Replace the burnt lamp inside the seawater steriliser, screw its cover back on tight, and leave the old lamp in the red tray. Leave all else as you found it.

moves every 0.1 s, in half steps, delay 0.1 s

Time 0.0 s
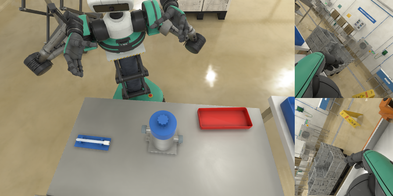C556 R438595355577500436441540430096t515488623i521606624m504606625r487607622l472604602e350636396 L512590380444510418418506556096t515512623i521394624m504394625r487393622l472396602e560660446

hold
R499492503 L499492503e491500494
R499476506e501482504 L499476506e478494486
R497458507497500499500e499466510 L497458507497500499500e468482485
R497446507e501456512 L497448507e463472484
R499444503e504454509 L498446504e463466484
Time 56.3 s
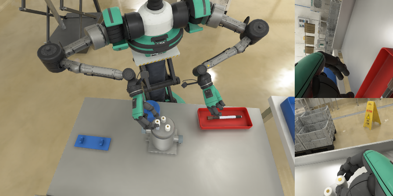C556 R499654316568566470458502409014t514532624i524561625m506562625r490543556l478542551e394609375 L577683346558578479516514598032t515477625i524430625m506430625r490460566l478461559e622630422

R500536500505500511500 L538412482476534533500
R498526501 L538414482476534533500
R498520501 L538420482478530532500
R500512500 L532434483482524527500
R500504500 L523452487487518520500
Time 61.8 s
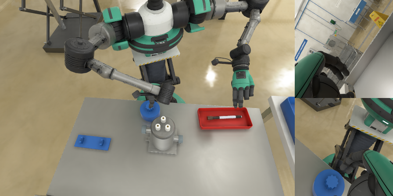C556 R491665352479598498495501600054t515512624i524581625m506582625r490541566l479539560e433592355 L588656339515582445536547580032t515477625i524430625m506430625r490460566l478461559e629616459

R489530527497574485500e406514536
R490530528494572484500e400524545
R492536527492570484500e397544551
R492550527493566486500e409558555
R493562522493552490500e435552543
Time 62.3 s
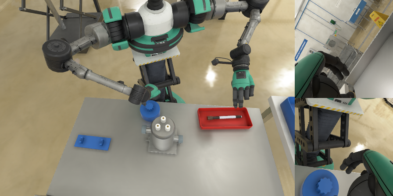C556 R489674359494600503558501581054t515512624i524581625m506582625r490541566l479539560e407599365 L588656339515582445536547580032t515477625i524430625m506430625r490460566l478461559e629616459

R496562512496530493500e471536522
R501548504498512497500e493526504
R501526502
hold
hold
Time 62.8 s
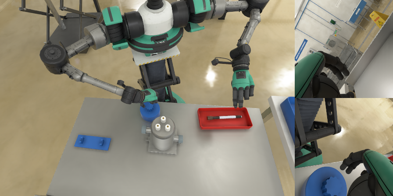C556 R488687362500600501577500564054t515512624i524581625m506582625r490541566l479539560e399608370 L588656339516582445536547581032t515477625i524430625m506430625r490460566l478461559e629616458

hold
hold
R500516500
R499532498
R499540498
R502540499t500503500i500497500m500498500
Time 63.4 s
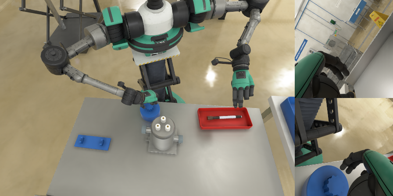C556 R488692362500600501577500564054t515512624i524581625m506582625r490541566l479539560e400610369 L588656339516582445536547580032t515477625i524430625m506430625r490460566l478461559e629616458

R502536499t500509500i500491500m500492500
R499532498t500512500i500488500m500488500
R500518500t500507500i500493500m500492500
Rt501509499i499497500m500497499r500500499l500500499
Rt502525493i498490498m500491497r500500497l500500498
